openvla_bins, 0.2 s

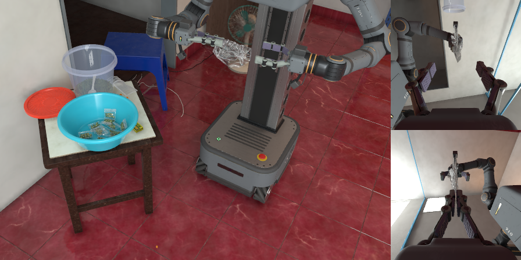R 77 -295 1293, 93 27 -24, 36 -60 72, 2. L 214 -253 1256, -93 -27 24, -36 60 -71, 90. Camera 1538, 6 -75 -66

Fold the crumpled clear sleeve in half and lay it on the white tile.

128 128 128 128 128 128 11 150 135 122 128 128 128 255
